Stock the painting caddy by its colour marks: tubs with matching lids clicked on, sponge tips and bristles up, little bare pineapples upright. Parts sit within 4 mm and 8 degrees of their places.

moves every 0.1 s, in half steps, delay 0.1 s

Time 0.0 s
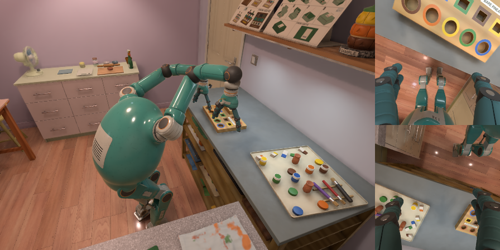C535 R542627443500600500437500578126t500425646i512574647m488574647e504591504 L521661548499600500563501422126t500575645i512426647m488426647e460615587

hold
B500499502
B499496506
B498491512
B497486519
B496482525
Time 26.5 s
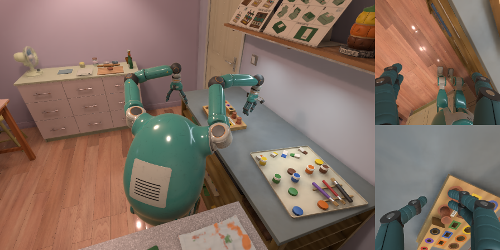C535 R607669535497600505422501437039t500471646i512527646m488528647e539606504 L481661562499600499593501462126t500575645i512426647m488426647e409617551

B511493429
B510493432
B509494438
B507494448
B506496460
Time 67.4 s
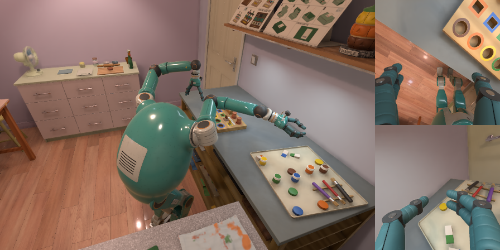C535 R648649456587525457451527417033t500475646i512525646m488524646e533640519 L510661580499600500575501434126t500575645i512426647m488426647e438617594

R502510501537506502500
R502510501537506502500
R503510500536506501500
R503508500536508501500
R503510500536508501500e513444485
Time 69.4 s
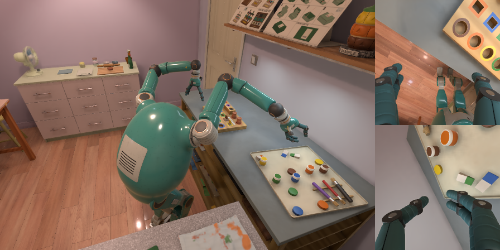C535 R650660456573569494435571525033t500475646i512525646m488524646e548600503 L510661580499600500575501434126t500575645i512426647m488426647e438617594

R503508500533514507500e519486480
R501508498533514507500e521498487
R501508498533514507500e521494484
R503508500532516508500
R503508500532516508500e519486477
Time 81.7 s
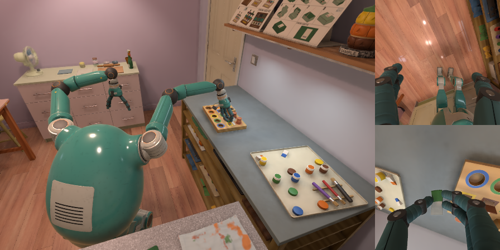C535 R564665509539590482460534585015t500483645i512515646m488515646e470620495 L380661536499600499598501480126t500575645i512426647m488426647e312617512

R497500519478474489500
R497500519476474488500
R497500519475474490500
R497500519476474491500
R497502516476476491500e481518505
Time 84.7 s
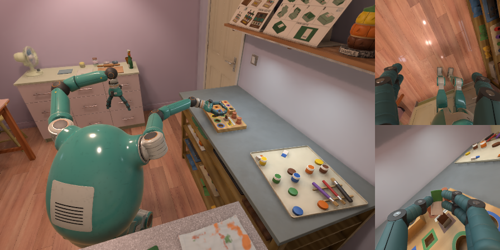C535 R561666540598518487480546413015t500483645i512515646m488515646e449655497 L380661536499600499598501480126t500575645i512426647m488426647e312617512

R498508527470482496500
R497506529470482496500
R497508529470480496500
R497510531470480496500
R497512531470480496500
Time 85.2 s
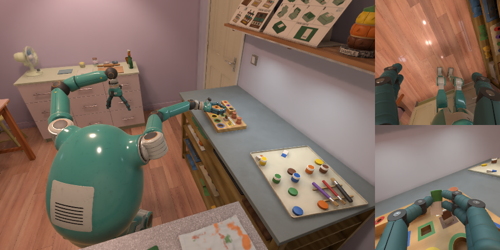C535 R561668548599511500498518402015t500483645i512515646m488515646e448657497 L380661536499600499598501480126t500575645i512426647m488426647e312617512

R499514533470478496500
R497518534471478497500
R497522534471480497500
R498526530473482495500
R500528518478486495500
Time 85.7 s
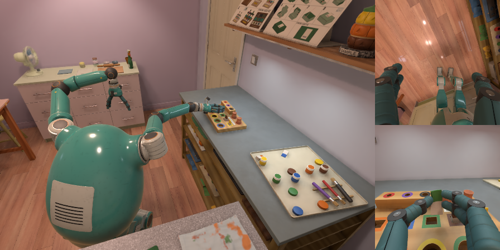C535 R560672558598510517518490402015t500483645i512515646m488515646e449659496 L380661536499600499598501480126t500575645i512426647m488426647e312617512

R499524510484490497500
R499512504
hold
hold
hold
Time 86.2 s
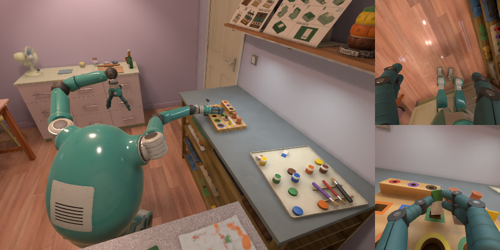C535 R560677561597510523525477406015t500483645i512515646m488515646e449661496 L380661536499600499598501480126t500575645i512426647m488426647e312617512

R500502500502502501500
R498506499504506501500
R498508499506508499500
R501510498506506499500
R507510501503504500500
R510512503
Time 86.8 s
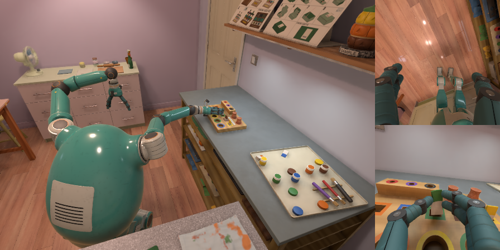C535 R560679560598510519520481404015t500483645i512515646m488515646e451663496 L380661536499600499598501480126t500575645i512426647m488426647e312617512

R510512503
R507510504502500501500
R503506503506500502500
R500506497513500503500
R499508494517500504500
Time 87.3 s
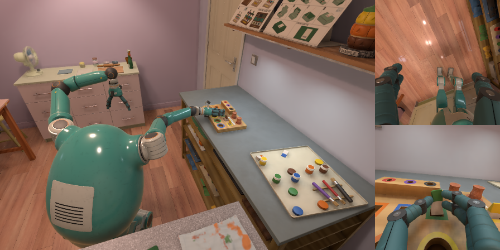C535 R562681561598510518520482404015t500483645i512515646m488515646e455664496 L380661536499600499598501480126t500575645i512426647m488426647e312617512

R502510494519500505500
R501510496515500504500
R500508497509500502500
R497504497504500501500
R494502498503500500500
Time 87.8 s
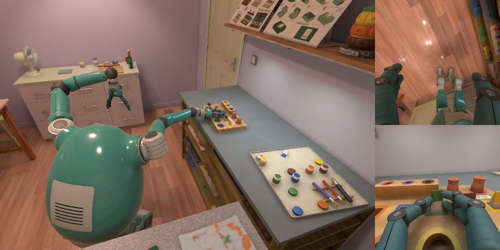C535 R562683560597511519520497402015t500483645i512515646m488515646e454666495 L380661536499600499598501480126t500575645i512426647m488426647e312617512

hold
R498500499
hold
hold
Rt500501500
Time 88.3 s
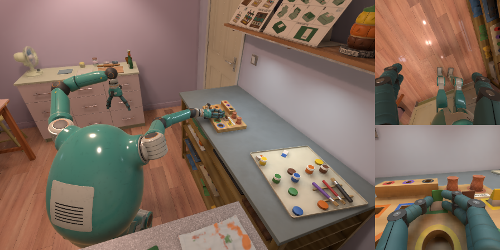C535 R561684560597511520520498402015t500483645i512515646m488515646e452667495 L380661536499600499598501480126t500575645i512426647m488426647e312617512

Rt500498500i500502500m500502500
Rt500494501i500507501m500506501
Rt500491500i500509500m500509500
Ri500508500
Rm500505500
Rt500498500
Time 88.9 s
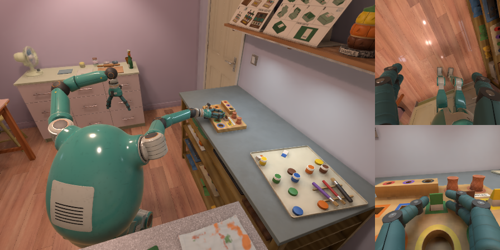C535 R561684560597511520520498402032t500475645i512523646m488524646e452667495 L380661536499600499598501480126t500575645i512426647m488426647e312617512

hold
R497498500
R484492497
R474482494
R480460496
R493440499
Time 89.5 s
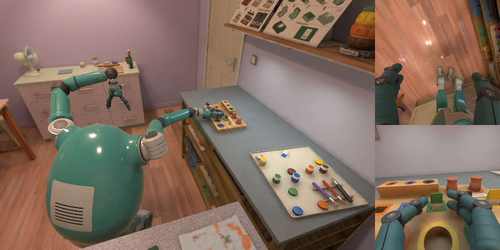C535 R558682559597511520520499402034t500474645i512525646m488525647e449666495 L380661536499600499598501480126t500575645i512426647m488426647e312617512

R497440500
R500454500
R500474500
hold
hold
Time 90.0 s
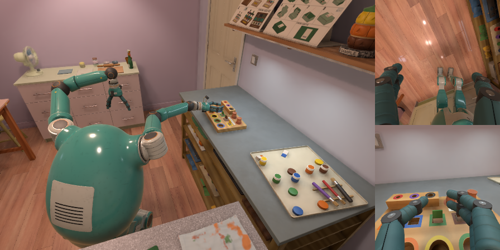C535 R557669559597511520520498402034t500474645i512525646m488525647e445657496 L380661536499600499598501480126t500575645i512426647m488426647e312617512

hold
B502498497
B507493489
B513486477
B519479465
B524473456
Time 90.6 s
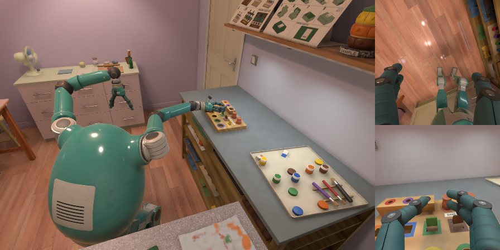C535 R565668555598510516517499401034t500474645i512525646m488525647e452657497 L387661538500600500597500476126t500575645i512426647m488426647e319617517

B527469449
B529466446
B529466446
B528468448
B525471452
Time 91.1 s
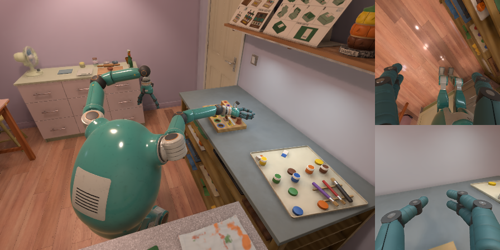C535 R606669533599511499499498400034t500474645i512525646m488525647e488657494 L428661547499600499592501460126t500575645i512426647m488426647e361617540

B521476461
B516483471
B510490482
hold
hold
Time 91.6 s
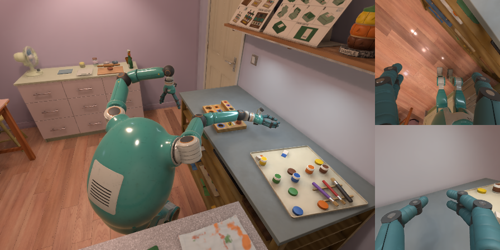C535 R640670508598511484484498401034t500474645i512525646m488525647e513657488 L467661549499600500584501446126t500575645i512426647m488426647e394617551

R495490491504504498500t500501500 B500500500
R500486482510510501500i500499500m500499500
R504490467516518503500t500499500i500501500m500499500
R499492455520524501500t500500501i500499500
R496494452524526502500
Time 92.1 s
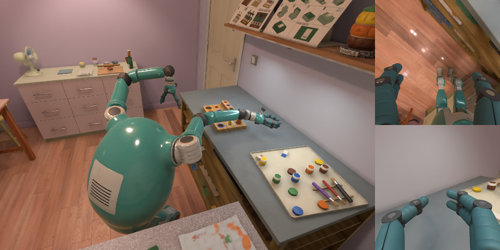C535 R640667503597513477477505403033t500474645i512525646m488524646e513655489 L467661549499600500584501446126t500575645i512426647m488426647e394617551

R497500453525526505500
R499504457525524505500
R499504460527524505500m500501500
R498502465527524505500t500500499
R500504466526522506500i500501500
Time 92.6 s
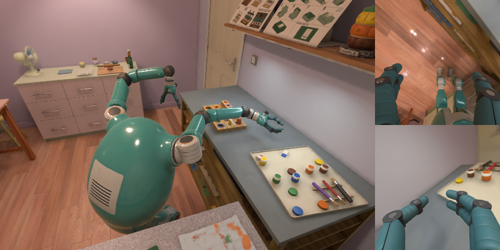C535 R639667490588523460454526415033t500474646i512524646m488524646e516651489 L467661549499600500584501446126t500575645i512426647m488426647e394617551

R500504469528522507500
R500504472529522506500
R499504473529522506500
R500504472528522507500
R500504474528522507500
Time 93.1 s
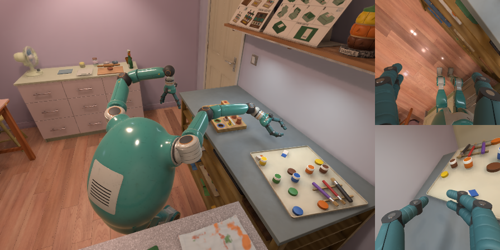C535 R638669481577540450436543436033t500474645i512525646m488525647e522644488 L466661549499600500584501446126t500575645i512426647m488426647e394617551

R500504474528520507500
R500506474528520507500
R499504476529522509500
R501506477529522509500
R502504478529520509500
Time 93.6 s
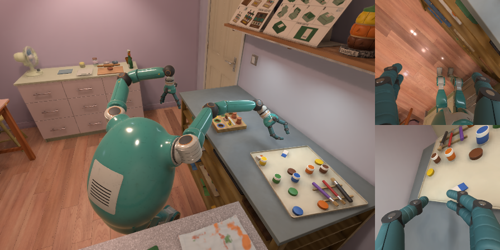C535 R638671474563559449423552464033t500474645i512525646m488525647e529635485 L466661549499600500584501446126t500575645i512426647m488426647e394617551

R501506480528520510500
R499506479528520510500
R501506480528520510500
R501506480528520510500
R501506480529520511500
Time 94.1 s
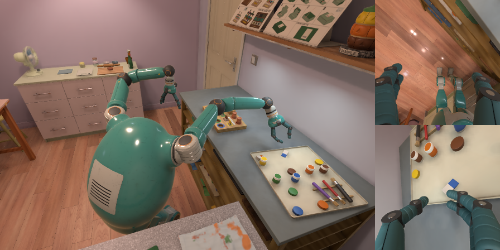C535 R638673469548577457414550494033t500474645i512525646m488525647e536627480 L466661549499600500584501446126t500575645i512426647m488426647e394617551

R501506480529518511500e531464472
R501506483529518511500e528464469
R501508483527518512500
R501508483528518513500
R501508483528518513500
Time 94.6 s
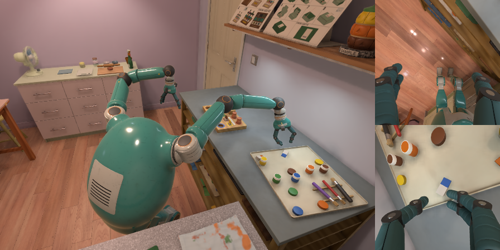C535 R638675464532591473411539523033t500474645i512525646m488525647e544619472 L466661549499600500584501446126t500575645i512426647m488426647e394617551

R500510482528518513500
R501512483528520513500
R501512483528520513500
R501514483527518515500
R501516483527516515500
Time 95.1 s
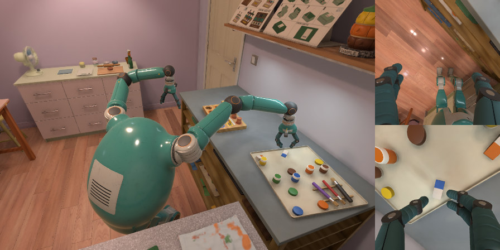C535 R638678460518598494413518547033t500474645i512525646m488525647e553614462 L466661549499600500584501446126t500575645i512426647m488426647e394617551

R502520486524516515500
R501522490518512513500
R501520493512508510500
R500512497
R500504500502502501500
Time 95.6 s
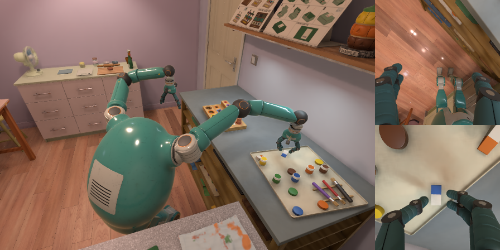C535 R638684457505599512419497559033t500474645i512525646m488525647e560615453 L467661549499600500584501446126t500575645i512426647m488426647e394617551

R500500500
hold
hold
hold
R505502504500506500500
R509506505500512500500
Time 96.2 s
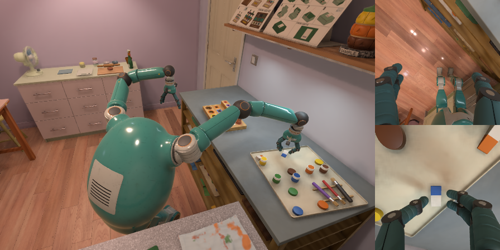C535 R638684456505599513420496560033t500474645i512525646m488525647e561615453 L467661549499600500584501446126t500575645i512426647m488426647e394617551

R507512504500510500500
R503514503
R502516501500502500500
R502518501
R502520501
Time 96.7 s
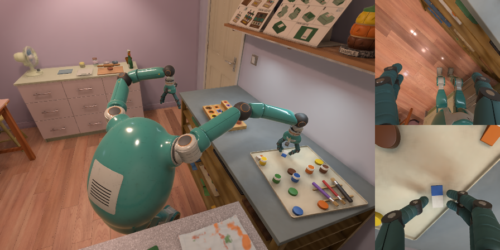C535 R639687457506599512424496565033t500474645i512525646m488525647e562618453 L466661549499600500584501446126t500575645i512426647m488426647e394617551

R500520500e499520510
R498518499
R500516500
hold
R499508502
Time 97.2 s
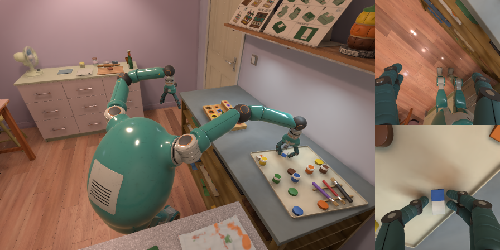C535 R639692457506599512424497565033t500475645i512525646m488525647e562622454 L466661549499600500584501446126t500575645i512426647m488426647e394617551

Ri500499500m500499500
hold
R500506500t500501500
R500502500
R500498500
hold
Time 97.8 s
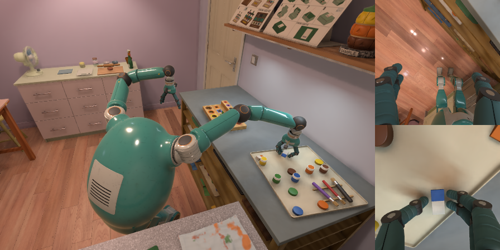C535 R639692457506599512424497565032t500475645i512524646m488524646e562622455 L466661549499600500584501446126t500575645i512426647m488426647e394617551

Rt500499501
Rt500502501i500497500m500496500
Rt500504500i500496500m500495500
Rt500505500
Rt500505500i500496500m500495500
Rt500504500i500496500
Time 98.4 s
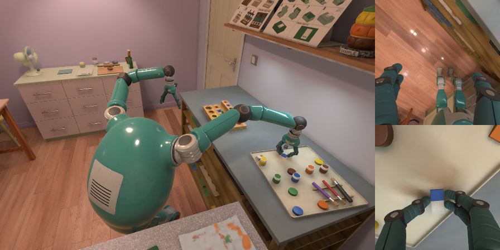C535 R639692457506599512424496565024t500479645i512521646m488520646e562622455 L467661549499600500584501446126t500575645i512426647m488426647e394617551

Rt500501500i500499500m500499500
Rt500502500i500499500m500498500
hold
hold
R500492500t500502499i500499500
R500480500m500498499
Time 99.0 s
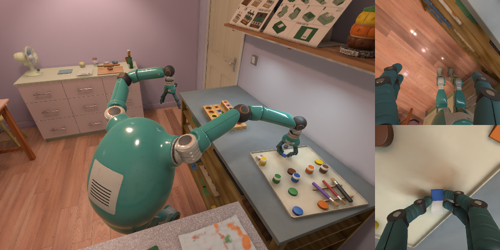C535 R639691457506599512424496565019t500482646i512518646m488517647e562622454 L466661549499600500584501446126t500575645i512426647m488426647e394617551

R500462500
R500444500i500499500
R500428500
R500422500
R500432500
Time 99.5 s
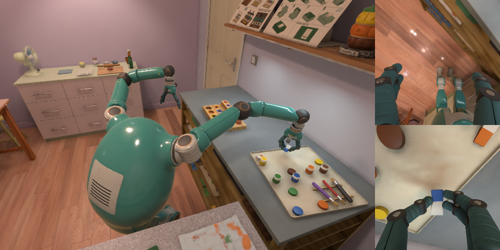C535 R639682457506599512424496565017t500483645i512518646m488516646e561616453 L466661549499600500584501446126t500575645i512426647m488426647e394617551

R500450500
R500474500
hold
hold
hold
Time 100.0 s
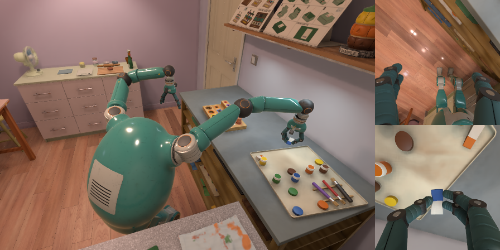C535 R639668457506599512424496565017t500483645i512518646m488516646e561612450 L467661549499600500584501446126t500575645i512426647m488426647e394617551

hold
B500500501
B497503509
B492508524
B486513541
B481517554
B478520563
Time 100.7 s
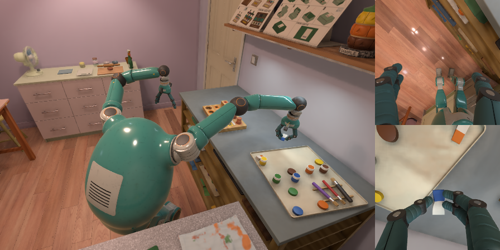C535 R633669470505599513420496560017t500483645i512517646m488516646e554612458 L454661550499600500588501452126t500575645i512426647m488426647e381617547

B478521566
R498500499 B479520563
B481517555
B486513542
B491508526
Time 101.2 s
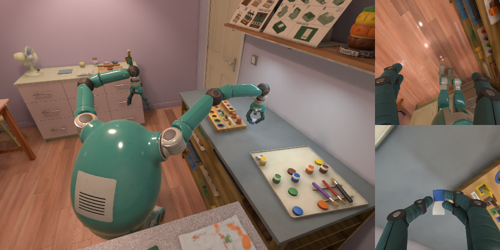C535 R600668510502599513408497539017t500483645i512517646m488516646e528612480 L408661546499600499597500474126t500575645i512426647m488426647e338617526

B497503510
hold
hold
hold
hold
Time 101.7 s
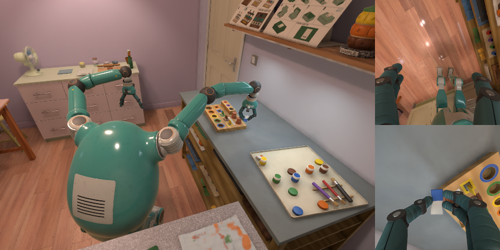C535 R594668517501599513406496535017t500483645i512517646m488516646e522612484 L400661544499600499598501478126t500575645i512426647m488426647e331617521

hold
hold
hold
R496492505498496496500
R493486512495490491500
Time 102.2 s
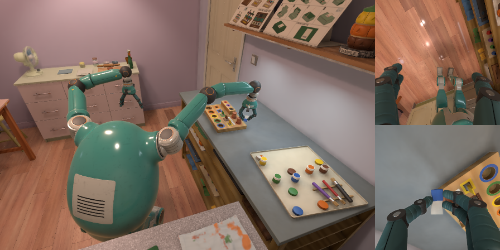C535 R593668517501599513406497535017t500483645i512517646m488516646e522612484 L400661544499600499598501478126t500575645i512426647m488426647e331617521

R485484524489484485500
R480488530484478482500
R477492533481476479500
R477494533481476479500
R479494532481476479500
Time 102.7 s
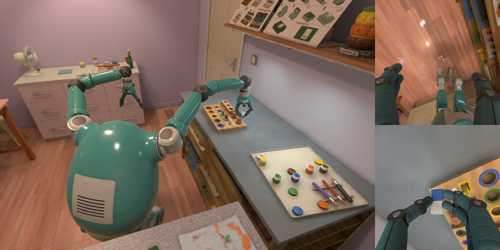C535 R589665524516599502403515516017t500483645i512517646m488516646e513612489 L400661544499600499598501478126t500575645i512426647m488426647e331617521

R480498530481476479500
R481498529481476479500
R481500529480476481500
R483500527480476481500
R481500526478478479500
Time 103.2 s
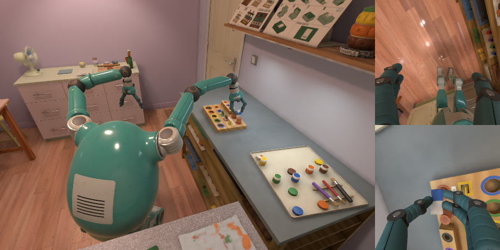C535 R584664532536593490407534489017t500483645i512517646m488516646e502616496 L400661544499600499598501478126t500575645i512426647m488426647e331617521

R482500524478478479500
R484502526477478481500
R484502526477478481500
R482502524477478481500
R484502523477478481500
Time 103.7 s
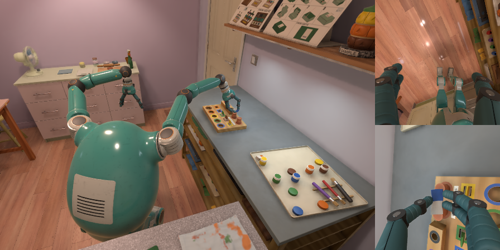C535 R580664539555581481420546462017t500483645i512517646m488516646e492623501 L400661544499600499598501478126t500575645i512426647m488426647e331617521

R484502523477478481500
R484504523477478481500
R482504524477478481500
R484504523477478481500
R484504523477480481500
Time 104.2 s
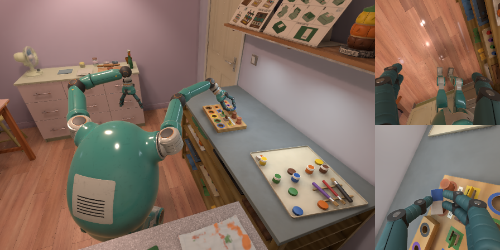C535 R576664545573565478439547436017t500483645i512517646m488516646e482632504 L400661544499600499598501478126t500575645i512426647m488426647e331617521

R485504524477480481500
R484506526476480482500
R484506523474480481500
R482506524476478482500
R482506524476478482500
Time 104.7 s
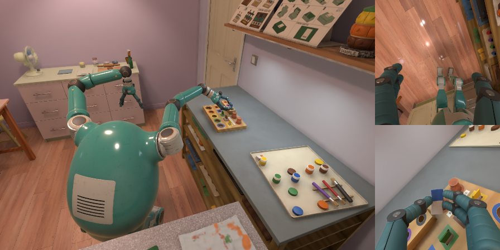C535 R571665552587546481461538416017t500483645i512517646m488516646e474641505 L400661544499600499598501478126t500575645i512426647m488426647e331617521

R483504527476478482500
R483508527476480482500
R483508527476480482500
R481510529474478484500e478524495
R480508530474478484500
